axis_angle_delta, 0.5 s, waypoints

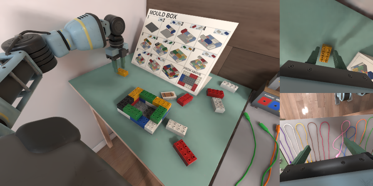R 380 -400 156, -1 -1 -100, 1 100 -1, 110. L 604 454 31, -1 1 -100, 100 -3 -1, 45. Base. Head 35 44. Camera 208 47 379, 59 41 -69, 57 -82 0

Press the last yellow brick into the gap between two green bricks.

right position: 0.0 0.0 0.0
left position: -0.1 0.0 -1.6
base: 0.0 0.0 0.0
